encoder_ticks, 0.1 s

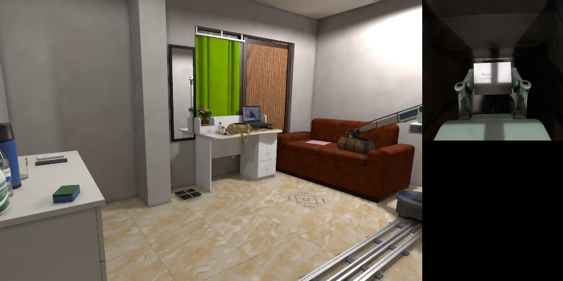R joints 34 70 285 279 15 -37 155, 975 -580 577, 55 -18 -82, -32 -95 0, 65. Torso joints 616. Base. Camera -411 3045 1212, 76 -63 -17, -64 -77 0
2434,2849,285,279,2219,1624,3816,65,616,0,0,2048

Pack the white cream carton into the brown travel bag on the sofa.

2434,2835,289,284,2224,1638,3809,62,616,0,0,2048
